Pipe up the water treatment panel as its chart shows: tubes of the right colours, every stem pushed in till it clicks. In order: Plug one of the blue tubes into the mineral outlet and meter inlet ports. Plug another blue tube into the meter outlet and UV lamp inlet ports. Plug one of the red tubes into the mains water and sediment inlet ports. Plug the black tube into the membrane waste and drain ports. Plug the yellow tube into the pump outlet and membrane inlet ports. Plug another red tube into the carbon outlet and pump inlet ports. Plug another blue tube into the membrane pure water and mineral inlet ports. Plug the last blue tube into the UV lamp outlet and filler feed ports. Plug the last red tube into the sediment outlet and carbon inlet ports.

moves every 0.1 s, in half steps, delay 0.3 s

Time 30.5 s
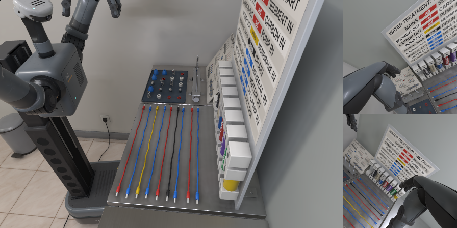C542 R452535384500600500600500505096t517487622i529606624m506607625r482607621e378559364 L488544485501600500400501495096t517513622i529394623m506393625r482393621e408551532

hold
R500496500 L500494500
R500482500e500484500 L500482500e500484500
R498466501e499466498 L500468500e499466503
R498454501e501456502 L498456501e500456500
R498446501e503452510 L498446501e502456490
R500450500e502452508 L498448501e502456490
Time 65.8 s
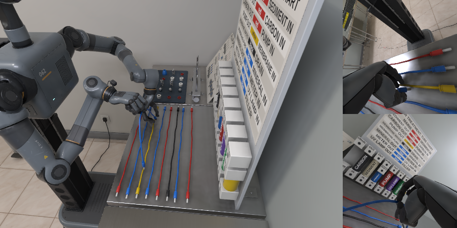C542 R467643412554582480576442471000t517536608i524551609m506545563r486543556e389661358 L472688455547588489578465552021t516472623i525434625m506434625r486434621e417626539

hold
hold
hold
Lt501498501i500504500m500503500r500502500
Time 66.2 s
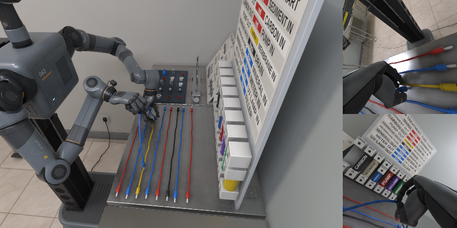C542 R467643412554582480576442471000t517536608i524551609m506545563r486543556e389661358 L472688454547587490578464552021t516472623i525434625m506434625r486434621e417627539

Lt501496501i499507500m500506500r500504500
Lt500495500r500504500
Lt500493500i500505500m500505500r500504500
Lt500494498i500504498m500502499r500505500
Lt502486495i499509496m500503498r501508500
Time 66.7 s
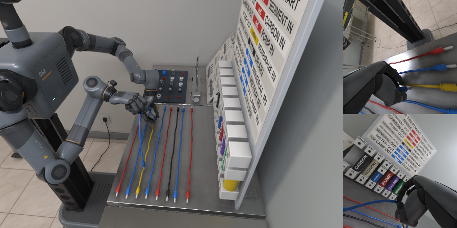C542 R467643412554582480576442471000t517536608i524551609m506545563r486543556e389661358 L472688454547587490578464552014t517470624i525439625m506439625r486437621e417627539

Lt502485494i499510496m500503498
hold
Lt503484494i499512495m500504498
Lt503483494i499514495
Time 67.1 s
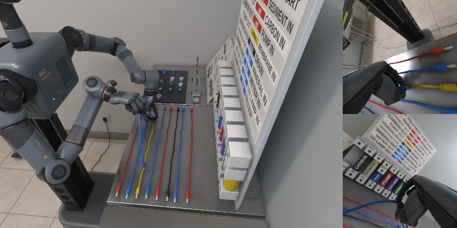C542 R467643412554582480576442471000t517536608i524551609m506545563r486543556e389661358 L472688454547587490578464552006t516465623i525441624m506442624r487444621e417627539

Lm500505498
hold
Li499513495m500504498
Lt504484495i499512496m500503499
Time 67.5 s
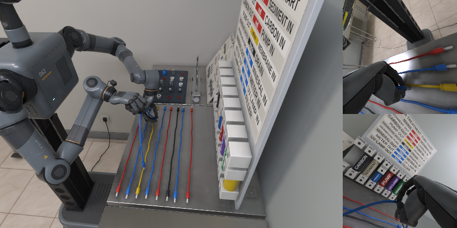C542 R467643412554582480576442471000t517536608i524551609m506545563r486543556e389661358 L472688454547587490578464552005t516464623i525442625m506442623r487446621e417627539

Lt504486495i499511496
L500496500
L500492500t503487496
L500472500
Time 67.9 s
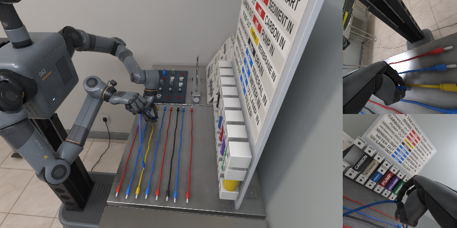C542 R467643412554582480576442471000t517536608i524551609m506545563r486543556e389661358 L472688454547587490578464552005t516464623i525442625m506442624r487446621e417627539

L500448500
L499422498499496503500t503486495
L500404496498492505500t503484494i499513495m500504498r500502500
L499392494497490506500t504482494i499514495m500505498
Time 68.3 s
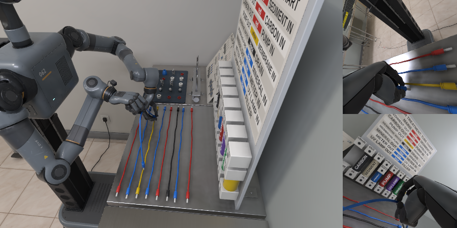C542 R467643412554582480576442471000t517536608i524551609m506545563r486543556e389661358 L472684454547587490578464552006t516464623i525442625m506443624r487446621e418626539

L499382494495488507500r500501500
R499502503 L499378494493486508500t504482493
R500504504 L499378494494484510500i499515494
R502508508 L500376491494484510500
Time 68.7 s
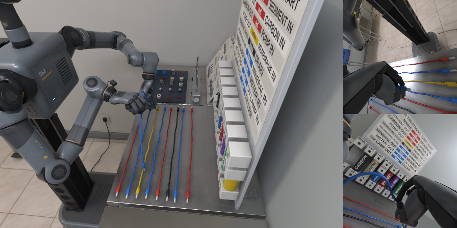C542 R467643412554582480576442471000t517536608i524551609m506545563r486543556e389661358 L472662454545589490575468557005t516464623i525442625m506443624r487448621e420619541

R502512512 L500378491494484510500
R502512517498500501500 L499378494494484510500t503481493i499514495
R503512519 L500378496496486509500
R503510519 L500384496495486507500e527454483
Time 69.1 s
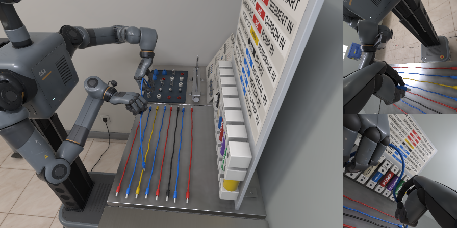C542 R467644413554582480576442470000t517536608i524551609m506545563r486543556e389661358 L471635452540591491570476567004t516464623i524442625m506443624r487448621e424610541

R501508515 L499396494495486507500e522456486
R500506509 L500426496496492505500
R499510503 L501456497496496502500r500505498
L502478499
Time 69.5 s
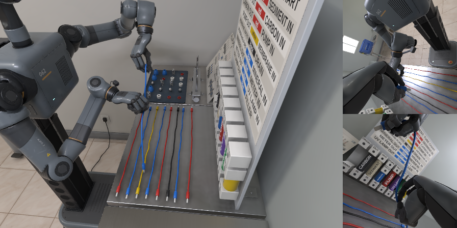C542 R468646417554582479576442471000t517536608i524551609m506545563r486543556e390661361 L471610451536593491564483575004t516464623i524442625m506443624r487446621e430601538

Ri499487493
L503488501493498499500
hold
hold
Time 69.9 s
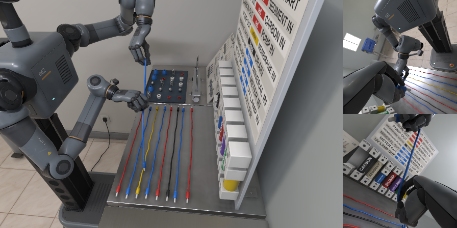C542 R467645419555581480576442471000t517536607i524552608m506545563r486543556e390661363 L470603451533594493562483577005t515463623i524442625m506442625r487443622e433597536

hold
Rt502512495i499490497m500500501
Rt501504504i500501509m500497512r500498504
Rt499483515i502527518m500505537r501495527
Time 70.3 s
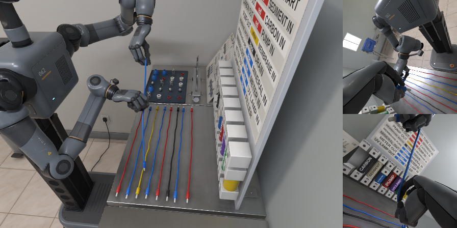C542 R467645419554581480576442470000t517536607i524552608m506545563r486543556e390661363 L470603451533594493562484577005t515463623i524442625m506442625r487443622e433597536

Rt499460515i504547515m500539556r499519557
Rt500454508i504545504m500564545r496556558
Rt501470500r495567533
Rt501486497i501510497r497540507
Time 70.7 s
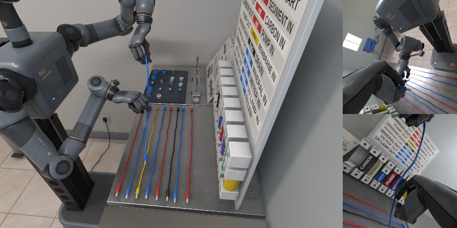C542 R467647418554582479576443471012t517528619i526569624m506544591r487536574e390661362 L471602451534594492562484577005t515463623i524442625m506442625r487449620e433596536

Rt500494498m500509499r499514498
Rr499508499
Rt500498500 Lt504484495i499513496m500505498
Lt503487496i499511496m500504498
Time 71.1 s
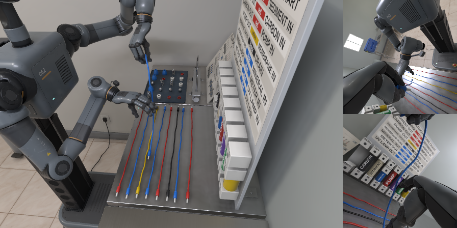C542 R467647418554582479576442471096t517490622i529605624m506605625r483600622e389661362 L471602451534594491561486578005t515463623i524442625m506442625r487450620e433597536

Rt500507502i500495501m500498500r500499500 Lm500505498
R501500497501500502500t500515502i499488502m500492500r501493500 Lt503486496r500499500
R501500493500498504500t500517501i498484501m500488500r501488500 L500500500
R505502475501492515500t500512500i499487500m500488500r501489500
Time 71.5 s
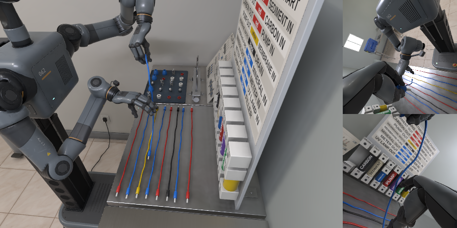C542 R467647418554582479576442471096t517487622i529606623m506607624r482607621e390661362 L471602451534594491561486578005t515463623i524442625m506442625r487450620e432597536

R508502451504486529500t500511500i499489500m500488500r501489500
R510504429504480543500t500512500i499488500m500488500r501489500e490498467
R512506415504476552500t500514500i499488500m500488500r501489500e499496467
R512508415503470553500t500511500i499488500m500488500r501489500
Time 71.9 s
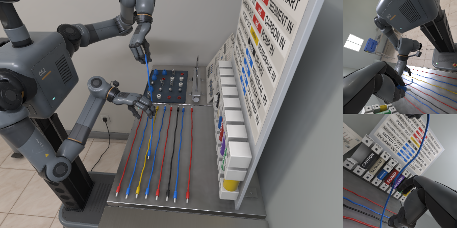C542 R468648415547586482582450474069t517505624i527588625m506594624r483594621e389661360 L471602451534594491561486578005t515464623i524442625m506442625r487449620e432597536

R511508422500466547500t500509500i500495500m500488500r501489500 L501500502
R505510441494458532500t500501500i500495500m500490500r501488500
R500512462490450519500t500502500m500495500r501494499 L499498503
R497516472486444507500m500501500r500496499 L499496503499500498500
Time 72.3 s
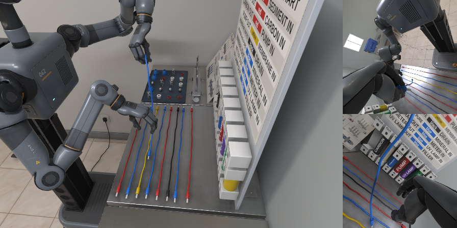C542 R470650397514599491599485492039t517520624i526573625m506578625r484580621e387660353 L471602451534594491561486578005t515464623i524442625m506442625r487449620e433597536

R496516479487438500500t500508498i500495499m500499499
R493518483487436498500t500500499i500499500m500499500r500499500 L499498503
R493518483487436498500t500505499i500497499m500497500 L499498503498500501500
R495518482486438498500t500498501i500502500m500499500
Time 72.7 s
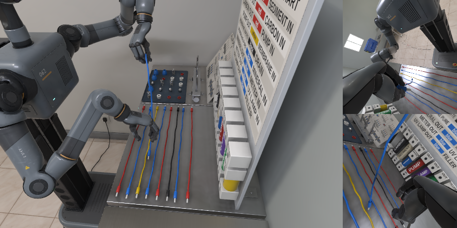C542 R469653388506599485595499531031t517523624i526570625m506572625r485571621e386657345 L471602451534593490561485578005t515464623i524442625m506442625r487449620e432597537

R495518482486438498500t500498501 L500500504
R493518483487436500500 L500498504499500498500
R493518486487436500500 L499498503
R488518499487438498500 L499498503498500501500
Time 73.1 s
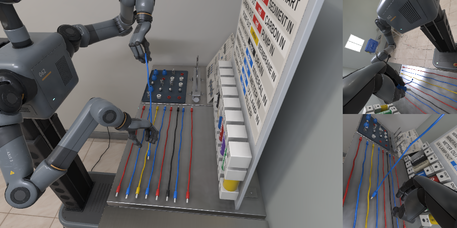C542 R469656384516597480569503572026t517526623i525568624m506570624r485570621e380653335 L471601452534593490561486578005t515464623i524442625m506442625r487449620e432597537

R482518514487438498500e509484486 L501498502498500501500
R479520529486436498500e519488493
R476520540486436498500e525486496 L499500503
R473520543487436500500e528486497 L499500503
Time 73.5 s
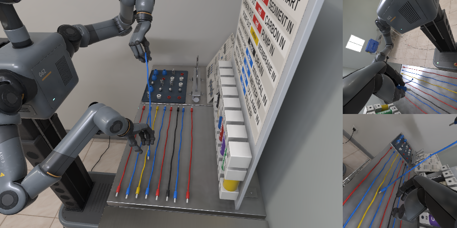C542 R467660383527594481528512595029t517524624i526569624m506570624r485570621e380647327 L471601452534593489561487578005t515464623i524442625m506442625r487449620e431597538

R471520544487436500500e532488501 L499498503497500499500
R471520544486438498500e536490504
R472518542487438498500e538492507
R476516537488444499500
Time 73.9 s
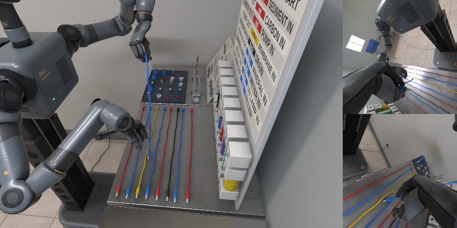C542 R461665392536592486479522595029t517524624i526569624m506570624r485570621e385644326 L471601453535593488561487578005t515464623i524442625m506442625r487449620e431597538

R480514531491456500500
R488508520494472501500
R494504510498488501500
R496502502500496500500
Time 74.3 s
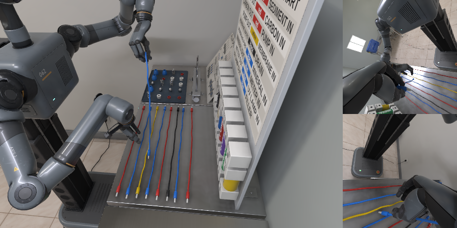C542 R456669401542591495441532575029t517524624i526569624m506570624r485570621e393642328 L471601453535593488561487578005t515464623i524442625m506442625r487449620e431598538

hold
R500498500
hold
hold
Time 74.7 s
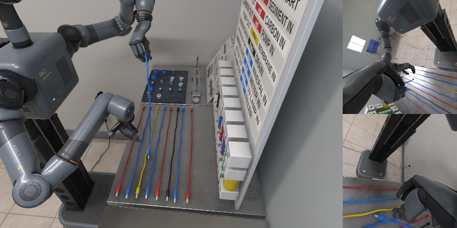C542 R455670403542591497434533568029t517524624i526569624m506570624r485570621e395641329 L471601453535593488561488578005t515464623i524442625m506442625r487449620e431598538

R506506499
R515516494500502504500
R533532490502504508500
R549548486500504509500
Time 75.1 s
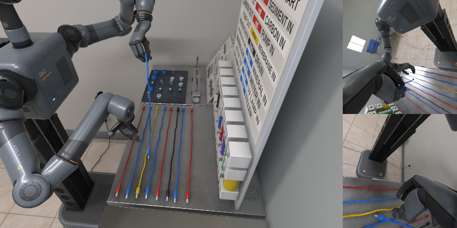C542 R455670403542591497435533568029t517524624i526569624m506570624r485570621e395641329 L471601453535593488561488578005t515464623i524442625m506442625r487449620e431598538

R549552486500504509500
R539548489501504506500
R524540494
R512534498
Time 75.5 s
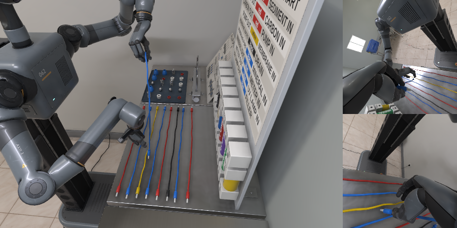C542 R463678400536593496435529570029t517524624i526569624m506570624r485570621e398641331 L471601453535593488561487578005t515464623i524442625m506442625r487449620e431598538

R506522499
R504512500
hold
hold
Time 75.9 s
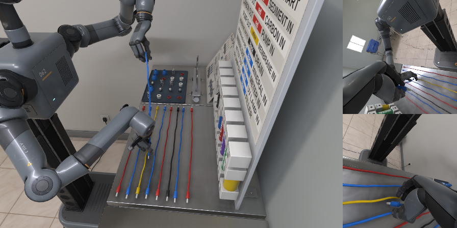C542 R468687399535594496435527571029t517524624i526569624m506570624r485570621e400642333 L471601453535593488561487578005t515464623i524442625m506442625r487449620e431598538

hold
hold
Rt500506500i500496500m500495500r500495500
Rt500511500i499490500m500490500r501490500
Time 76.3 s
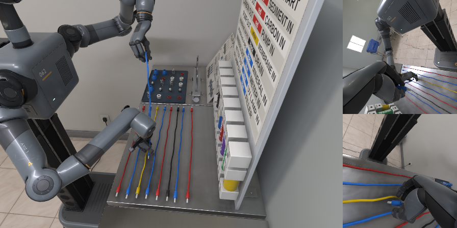C542 R468688399535594496435527571029t517524624i526569624m506570624r485570621e400643334 L471601453535593488561488578005t515464623i524442625m506442625r487449620e431598538

Rt500511500i499489500m500489500r501489500
Rt500504499i500498500m500499500r500495500
Rt501514496i499493498m500497499r500496500
Rt503524490i499488495m500494497r500497500
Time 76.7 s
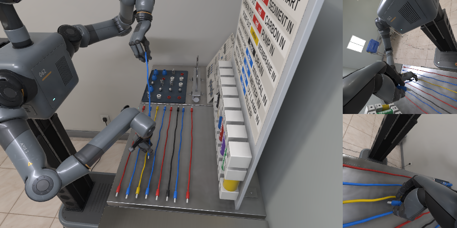C542 R468688399535594496435527571015t517531624i525563625m506563624r486563621e400643334 L471601453535593488561488578005t515464623i524442625m506442625r487449620e431598538

Rt503525489i499485494m500492497
Rt503521491
Rt504521491i499485494m500491497r500499500
Rt505522490r500498500
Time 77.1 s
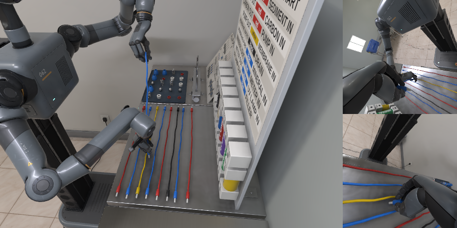C542 R468688399535594496435527571005t516539622i525560624m506561624r487557621e400643334 L471601453535593488561488578005t515464623i524442625m506442625r487449620e431598538

Ri499485494
hold
Rt504521491m500491496
hold
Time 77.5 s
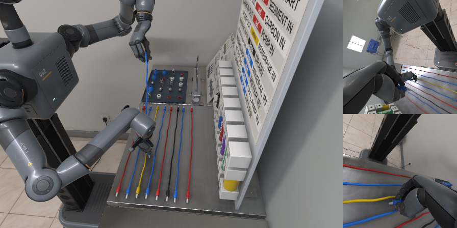C542 R468688399535594496435527571004t516539622i525559624m506560624r487555621e400643334 L471601453535593488561488578005t515464623i524442625m506442625r487449620e431598538

Rt504520492i499486495
R500498500t504519492i499487495
R500496500t504518493 L501500497501500497500
R499482498t504517493i499488495m500492496 L502506486503504492500
R500460496i499489496m500492497 L501514468504512482500
R502450486494492497500t504517494m500493497 L503522449506520472500
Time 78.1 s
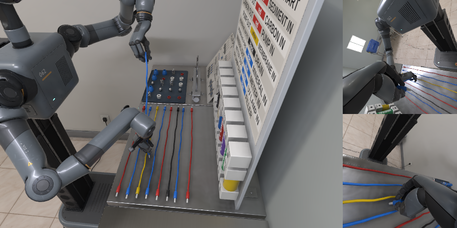C542 R468688399535594496435527571004t516539622i525559624m506560624r487555621e400643334 L471601453535593488561488578005t515464623i524442625m506442625r487449620e431598538

R501452472486478490500t504516494 L505532432507526462500e525504474
R502462456478466484500 L507536422508530455500t504484495i499512496m500505498
R504474444472456481500 L505538419509534452500t504482494i499513496m500506498
R504484435467452476500 L506540416511534452500t504480493i499515495
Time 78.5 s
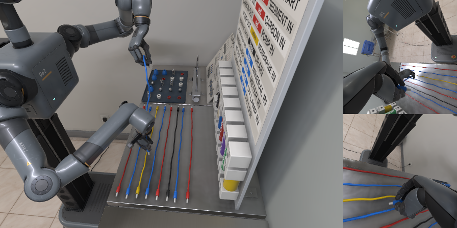C542 R468682398535593496435528570004t517539622i525559624m506560624r487555621e402640332 L472603448543589487564479574005t515464623i524442625m506442625r487449620e434599535

R505488432466450475500e483468464 L508540417510534450500t504479492i499516494m500507497
R506488429466448475500 L508540419508534451500
R504488430467448476500 L508540419508534451500
R504488430465448476500 L509540418508534451500
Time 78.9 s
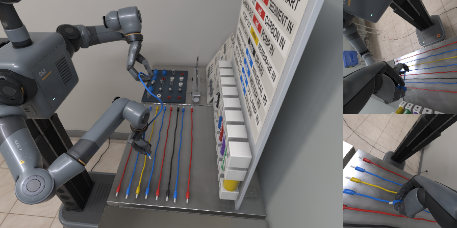C542 R470674386552585491423551538004t517539622i525559624m506560624r487555621e402632325 L475611428569569479568449553004t515463623i524442626m506443625r487449620e441600526

R504490430466450475500 L509542418509534452500
R506490429466450475500 L512542419509532452500
R505490427466448475500 L516540422509532452500
R506490429467450476500t502517493m500494498r500499500 L525534431507530458500
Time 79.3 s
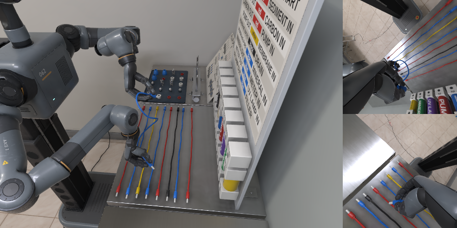C542 R472671370570571495429570491004t517539622i525559624m506560624r487555621e395624316 L477619409583543464554423533004t515463623i524442626m506443625r487449620e446604516

R510488429467452476500 L540528443505524466500
R526490437473458478500 L563520461504516478500
R548494453480468483500 L583510477502508487500
R574496468486480491500 L597504488
